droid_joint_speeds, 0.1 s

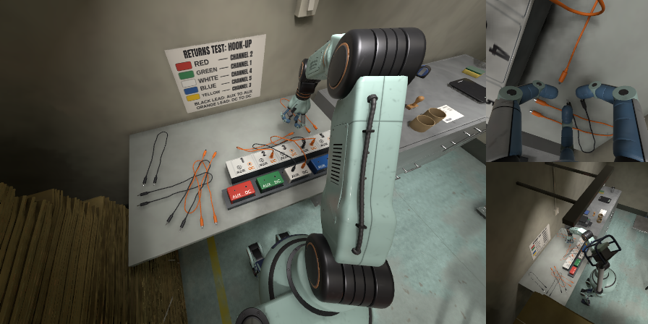R joints 23 36 82 4 54 -30, 517 -224 936, 0 0 -100, 100 8 0, 30, tips 0 -24 132, 20 12 133, -20 12 133. Torso joints 268. Base. Camera 39 189 1503, 51 -17 -85, -31 -95 0

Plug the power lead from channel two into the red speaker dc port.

[-0.07, 0.11, 0.21, 0.01, -0.32, -0.42, 0.83, 0.000, 0.000, 0.000, 0.000, 0.000, 0.000, 0.010, -0.005, 0.000, 0.000, 0.000, 0.000, 0.00]
